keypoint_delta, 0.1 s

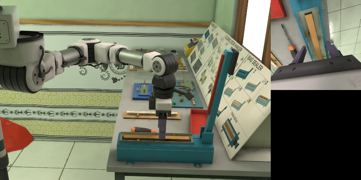R 93 503 954, 0 100 0, -4 0 -100, 68. Base. Camera 1423, 0 36 93, 100 -1 0

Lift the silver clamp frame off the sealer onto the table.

R485508501499500500500500500 B500500500
